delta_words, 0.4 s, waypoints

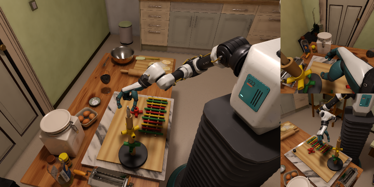R -88 663 609, -21 83 -52, -95 -3 32, 51, tips 15 14 125, 24 79 126, 7 80 125, -10 40 65, -21 39 59. Base. Camera 1712, -2 69 73, 100 3 0

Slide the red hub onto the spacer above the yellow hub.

R right 8 down 56 away 48 tipnear 1 cw 27 open 1t500500500i500500500m500500500r500501501l500500500 B500500500
